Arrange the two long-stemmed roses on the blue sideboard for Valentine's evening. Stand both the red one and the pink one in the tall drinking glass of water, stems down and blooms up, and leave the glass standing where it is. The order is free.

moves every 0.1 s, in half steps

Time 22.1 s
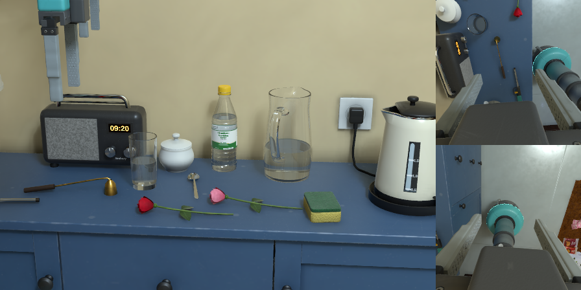C518 R443561504500600500492500400080e410511445 L435556600499600500492499400080e371502618

L500500500500500500460
L519506492499502496460
L549516480498504487460
L575526468499506479460
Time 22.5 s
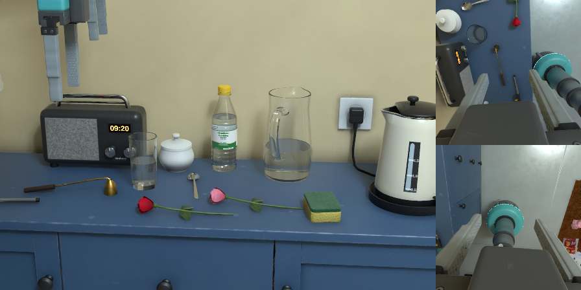C518 R443561504500600500492500400080e410511445 L442558598506600499490499401056e373501617

L590534463495506474466
L595540462496508472500
L592544462496508472500
L582544465496508472500
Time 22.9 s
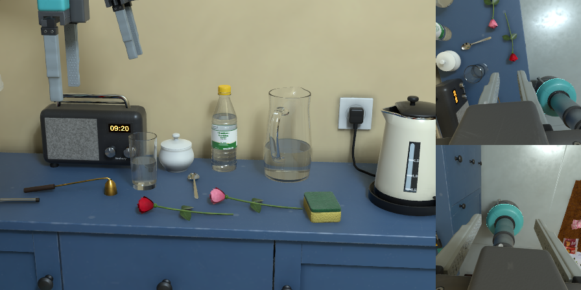C518 R443561504500600500492500400080e410511445 L461567589524597495484499401026e382501613

L570542471496508472500
L553534479495506474500
L536526486496506479500
L519516492498504487500
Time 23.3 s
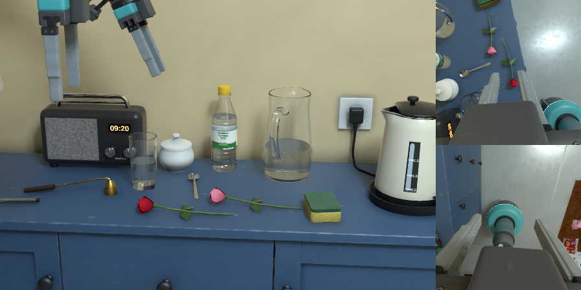C518 R443561504500600500492500400080e410511445 L472574585540591491479500402026e386505613

L507508496
hold
hold
hold
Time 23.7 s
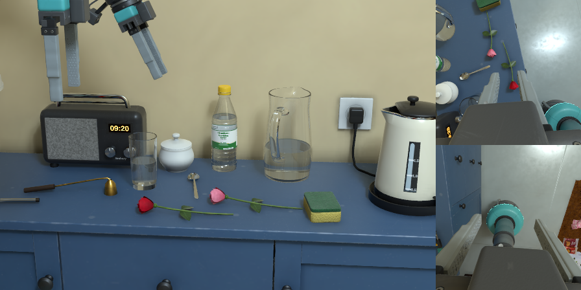C518 R443561504500600500492500400080e410511445 L472575585541591492479500402026e386505613

R500502500 L499502503
R500510500e500510500 L500510500e498512501
R500520500e500520500 L500520500e498522501
R500530500e500530500 L500530500e498530501
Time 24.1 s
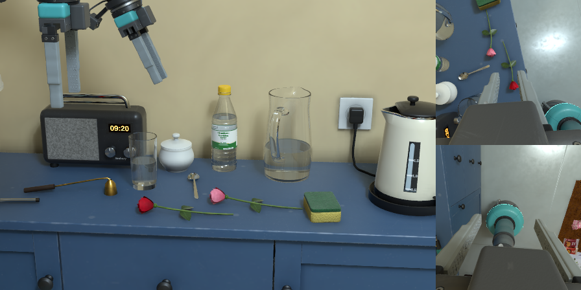C518 R443564504500600500492500400080e410513445 L472578585541591492479500402026e386508613

R500536500e500536500 L500536500e498536501
R500544500e500544500 L500546500e500542500
R500552500e502548499 L500552500e500546500
R500550500e502546499 L500550500e500544500
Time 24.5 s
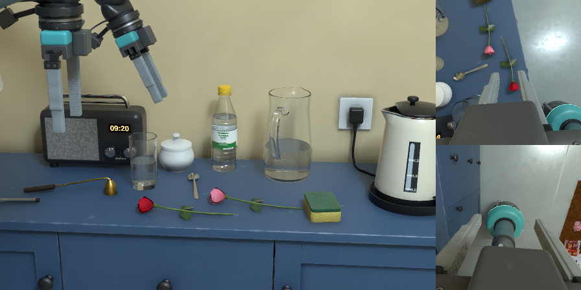C518 R443575504500600500492500400080e410523445 L472588585541591492479500402026e386517613

R500544500e500542500 L500542500e498542501
R500542500e500542500 L500542500e498542501
R500540500e500542500 L500540500e498542501
R500540500e500542500 L500542500e498542501
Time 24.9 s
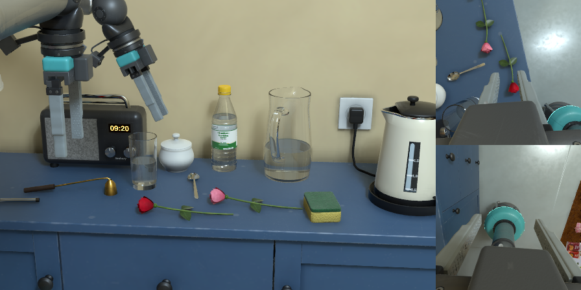C518 R443584504500600500492500400080e411532445 L472597585541591492479500402026e386526613

R500542500e500542500 L500542500e500542500
R500540500e500540500 L500540500e500540500
R500542500e500540500 L500540500e500540500
R500540500e500540500 L500540500e500540500
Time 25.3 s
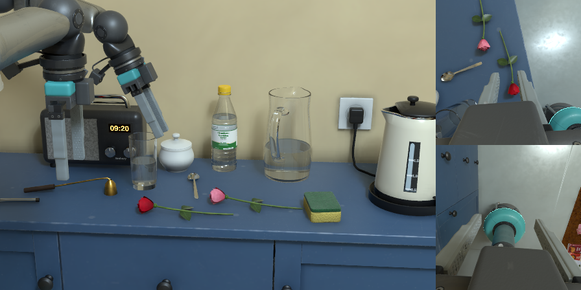C518 R443593504500600500492500400080e411541445 L472607585541591492479500402026e386535613

R500540500e500540500 L500540500e500540500
R500538500e500540500 L500538500e500540500
R500540500e500540500 L500540500e500540500
R500540500e500540500 L500540500e500540500
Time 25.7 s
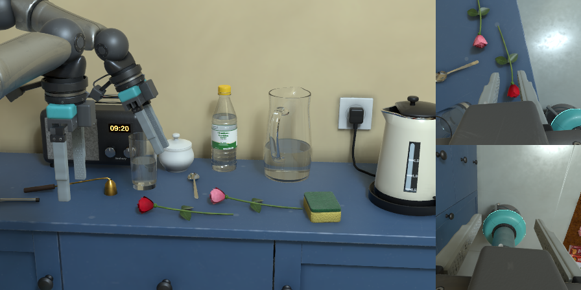C518 R443602504500600500492500400080e411550445 L472615585541591492479500402026e386544613

R500540500e500540500 L500540500e500540500
R500538500e500538500 L500538500e500540500
R500538500e500538500 L500540500e500540500
R500538500e500540500 L500540500e500538500
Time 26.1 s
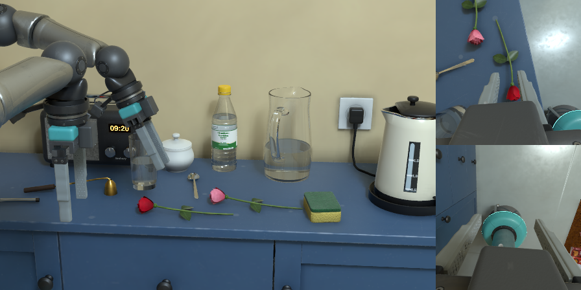C518 R443611504500600500492500400080e410559444 L472624585541591492479500402026e386553613

R500538500e500538500 L500538500e498538501
R500538500e500536500 L500536500e498536501
R500536500e500536500 L500536500e500536500
R500532500e498534501 L500532500e497536499
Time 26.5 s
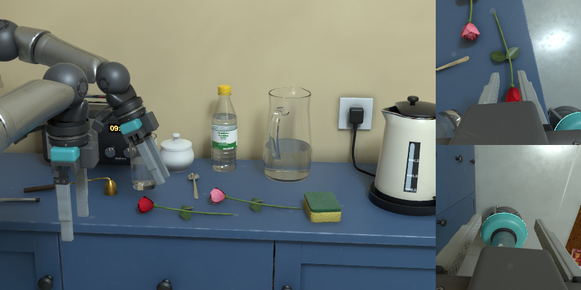C518 R443619504500600500492500400080e411567444 L472632585541591491479500402026e386561613

R500522500e498530504 L500522500e497532499
R500512500 L500512500e497518499
hold
R500500500
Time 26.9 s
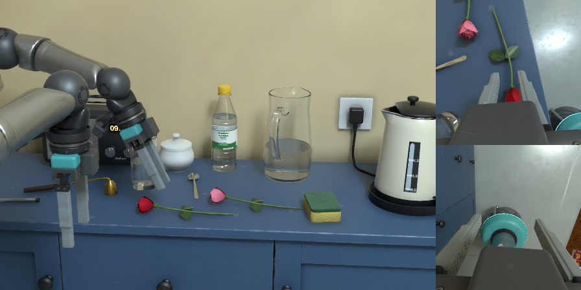C518 R443621504500600500492500400080e410571445 L472634585541591491479500402026e386565613

hold
hold
hold
L501518497499500498497
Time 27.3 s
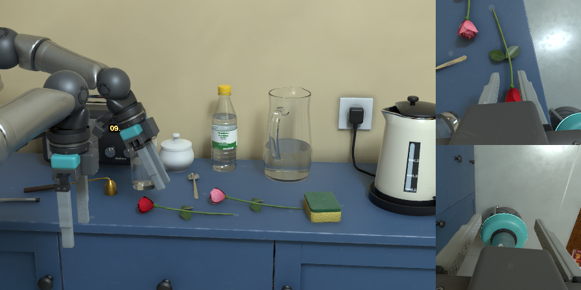C518 R443621504500600500492500400080e410571445 L472635585541591491479500402026e386565613

L504538495
L505550497
L505550497500500500497
L503540498
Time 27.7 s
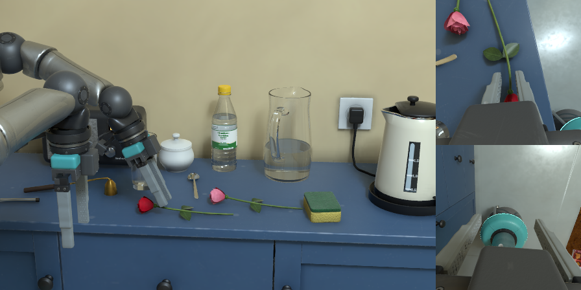C518 R443621504500600500492500400080e410571445 L473645584541591491480500402020e389568613

L502528499500500500497
L500518500
L500512500500500500497
hold
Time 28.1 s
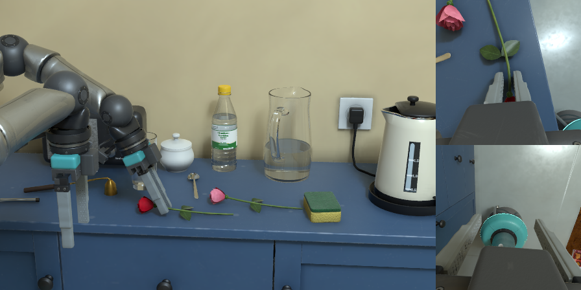C518 R443621504500600500492500400080e410571445 L473649584541591491480500402014e390569612

L500502500
L500502500500500500497
hold
L500500500500500500497
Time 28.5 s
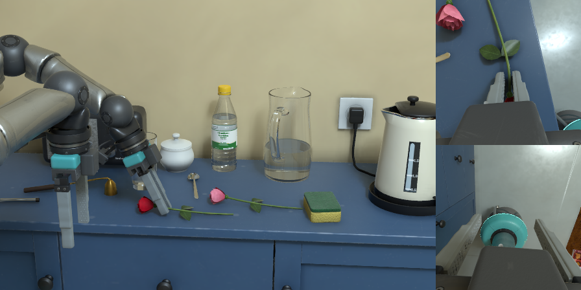C518 R443621504500600500492500400080e410571445 L473649584541591491480500402007e390569612

hold
L500500500500500500497
hold
hold
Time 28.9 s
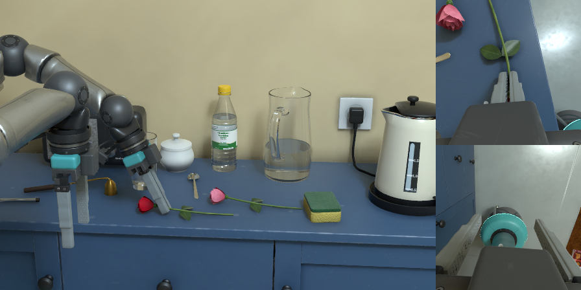C518 R443621504500600500492500400080e410571445 L473649584541591491480500402003e390569612

hold
L498476501501502502500
L498450501505508504500
L498432504512516507500
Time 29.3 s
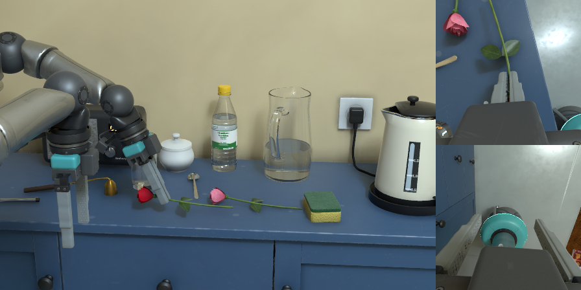C518 R443621504500600500492500400080e410571445 L473642585539592492475502403002e389567612

L497424507519522511500
L497422509521526515500
L496422512521526515500
L496424517521526515500
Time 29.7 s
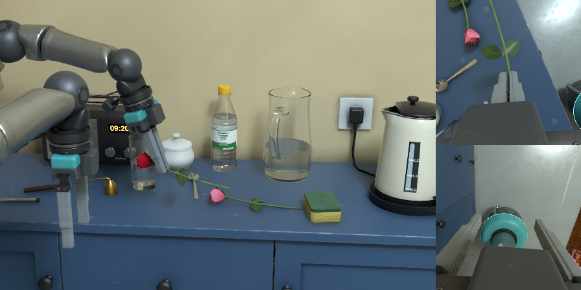C518 R443621504500600500492500400080e410571445 L472625587529596500457513411002e391560607

L496428519520526513500
L495430522519528514500
L496434527521528515500
L499438527521526515500
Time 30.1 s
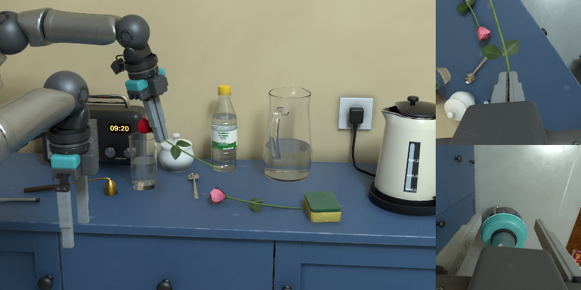C518 R443621504500600500492500400080e410571445 L471609593520598510437520425002e393555601

L499440527521526515500
L498442530521526515500e519492471
L497446533520528513500e520496475
L497452535520526513500e519494474
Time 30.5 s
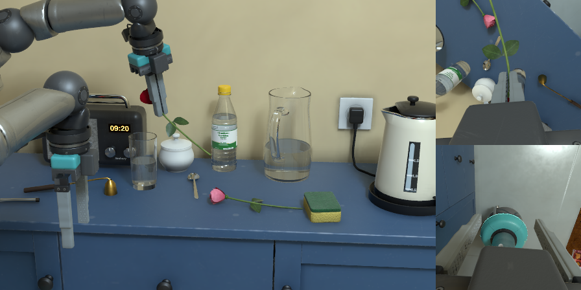C518 R443621504500600500492500400080e410571445 L471597600512597521421523442002e397552594

L499452534523526514500
L500454533523528514500
L499458534521528515500
L499462534520526513500e516502480
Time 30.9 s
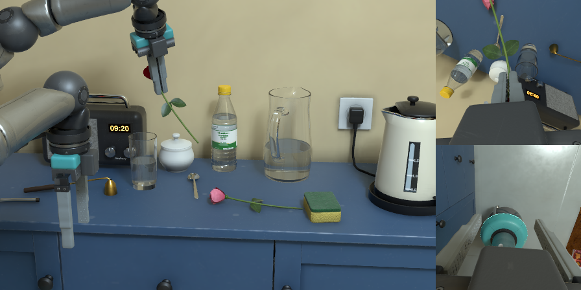C518 R443621504500600500492500400080e410571445 L470587607508593535409521464002e401551588

L500466533520526513500e517510489
L500472533521526515500e514512493
L501474531521526515500e510508493
L500478526520524513500e503504498
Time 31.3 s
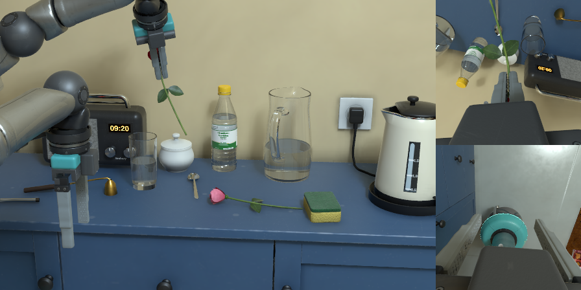C518 R443621504500600500492500400080e410571445 L471580614506588547402515485002e404553586

L501482523518522510500
L500488522515520509500
L501490516513516508500
L501494509
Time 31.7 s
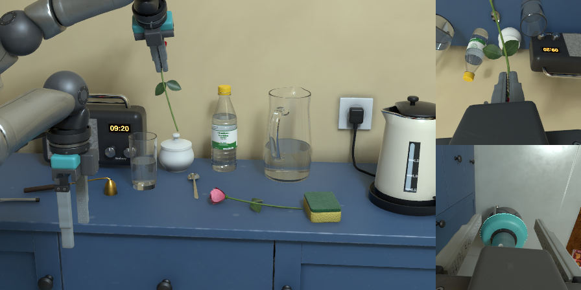C518 R443621504500600500492500400080e410571445 L471578618507583555400509500002e403552586

hold
L500500500500500500500
hold
L497500502501502502500
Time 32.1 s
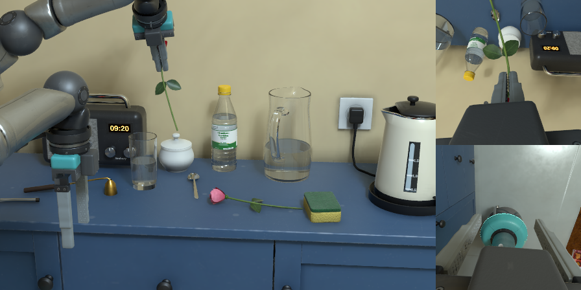C518 R443621504500600500492500400080e410571445 L471578618507583555400509500002e403552586

L481498522505508504500
L465496545512516507500
L456498557517522511500
L457502554519526514500
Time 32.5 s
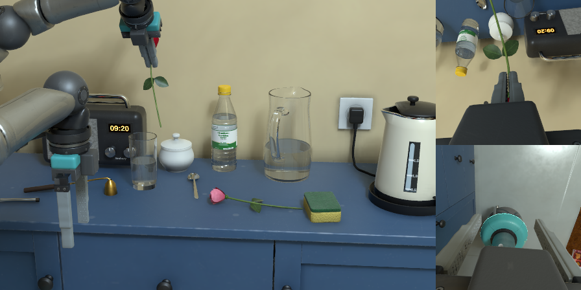C518 R443621504500600500492500400080e410571445 L463578627510578562401502514002e395551596

L465506545521528515500
L473510532521528515500
L485518517521526515500
L494528506521524515500
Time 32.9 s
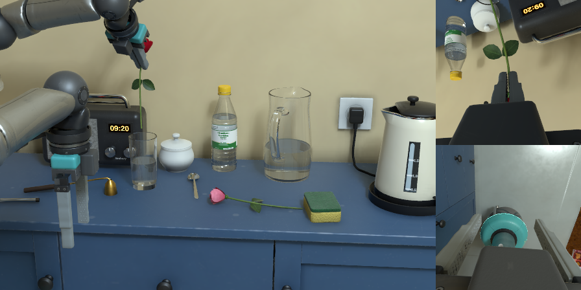C518 R443621504500600500492500400080e410571445 L458581633516569571407488533002e385553606

L500550500513516508500
L506570494
L510578486
L514574481
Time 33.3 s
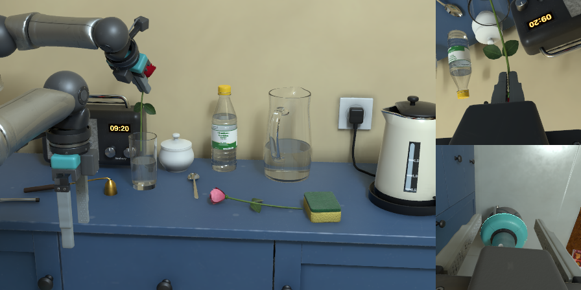C518 R443621504500600500492500400080e410571445 L460596631518566573409484537002e385558610

L512558482
L508542487e514516500
L505526492
L502518496
